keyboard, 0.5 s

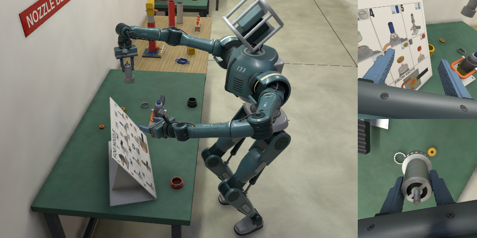R -275 842 1591, 1 100 -2, -94 0 -34, 40. L -141 896 1182, -71 29 64, 67 0 74, 71. Base. Camera 1114, -1 59 80, 100 1 0

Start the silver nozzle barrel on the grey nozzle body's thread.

R> d27 f1 s56 q21 x10 L> d30 f61 s39 k12 e14 l10
